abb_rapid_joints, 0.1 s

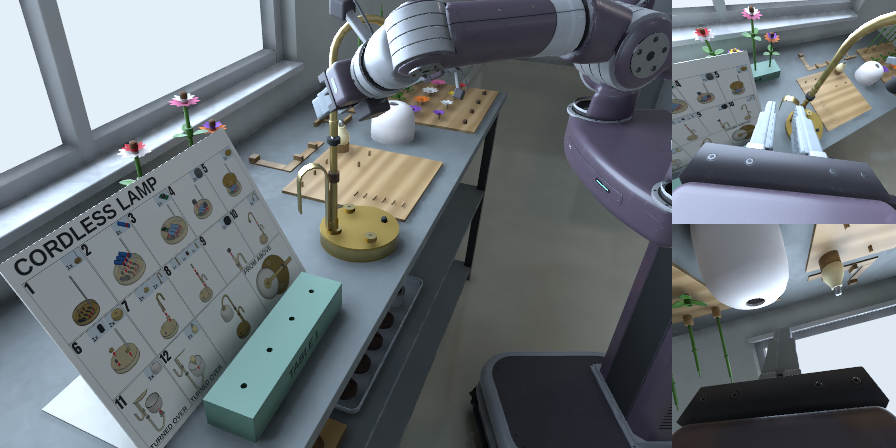R joints 41 1 54 99 -33 -36 22, 465 -449 961, 80 -28 -53, 38 92 10, 0. L joints 18 29 42 19 -126 -78 -82, 642 189 1146, 42 -70 -58, -85 -53 2, 24. Torso joints 669. Base. Camera 637 920 1421, 0 -84 -55, -100 0 0
T_ROB_R: MoveAbsJ [41.2,1.3,54.5,99.4,-33.1,-35.6,22.5], vmax, fine, tool0;
T_ROB_R: g_MoveTo 0.0;
T_ROB_L: MoveAbsJ [17.8,29.4,42.3,19.4,-126.2,-78.5,-81.6], vmax, fine, tool0;
T_ROB_L: g_MoveTo 24.0;
Set_torso [668.9];
Set_base [0.0,0.0,0.0];

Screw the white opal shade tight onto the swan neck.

T_ROB_R: MoveAbsJ [41.7,4.5,58.6,93.7,-24.8,-38.2,11.6], vmax, fine, tool0;
Set_base [0.1,-0.2,0.0];
